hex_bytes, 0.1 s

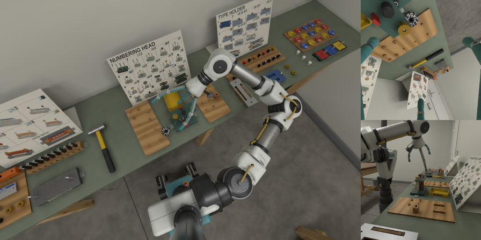R -43 649 296, -63 72 -30, -33 -60 -73, 175, tips 0 -96 200, 83 48 200, -83 48 200. Camera 869, 0 93 36, 100 0 0

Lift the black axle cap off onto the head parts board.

8377CA8218B889A7DE000800800800800800800800800800
